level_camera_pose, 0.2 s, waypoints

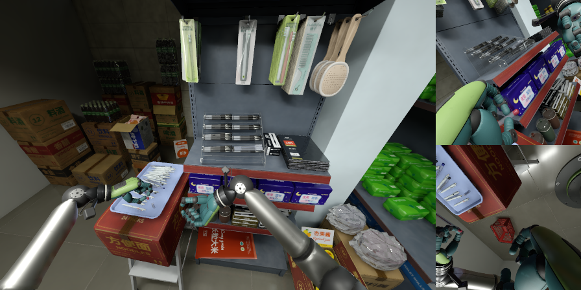R -129 449 308, -98 -9 -17, -9 100 -1, 14, tips 17 27 106, 17 68 107, 6 43 74, -10 40 66, -21 39 59. L -287 516 413, 50 85 20, -63 51 -58, 0, tips 18 -36 106, 19 -55 108, 7 -45 62, -10 -43 56, -22 -42 51. Camera 1473, 0 53 85, 100 0 0
R468612327402491483491600499014t500500500i500500500m500500500r500500500l500500500 L428629353550585520437551442000t500500500i500500500m500500500r500500500l500500500

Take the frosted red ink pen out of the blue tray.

R461615331402492483492600499014m500500501r500500501 L429625348558579518434559453000t500496499i501504498l501501500
